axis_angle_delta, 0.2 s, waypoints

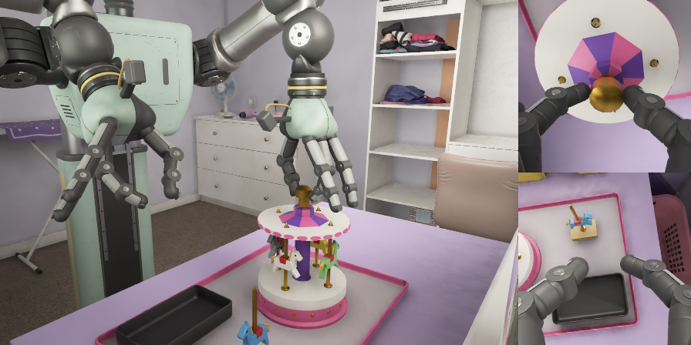R 542 -208 245, 64 4 -77, 6 -100 -1, 26, tips 0 -23 145, 23 101 131, 0 21 147, -23 101 131. L 585 36 207, 1 0 -100, -99 15 -1, 26, tips 0 24 145, 23 -87 141, 0 -19 146, -23 -78 145. Camera 950 -428 373, -69 68 -23, 70 71 0

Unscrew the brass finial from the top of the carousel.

right position: 0.0 0.0 0.0; rotation: 0.65 0.44 -0.62 0.5; gripper: 2.6; thumb: 0.0 -0.1 0.0; index: 0.0 0.2 -0.2; middle: 0.0 0.0 0.0; ring: 0.0 0.2 -0.2
left position: 0.0 -0.2 0.0; rotation: 0.00 0.00 -1.00 42.3; gripper: 3.9; thumb: 0.0 0.6 0.0; index: 0.0 -1.0 -0.7; middle: 0.0 -0.7 0.0; ring: 0.0 -1.6 -1.0
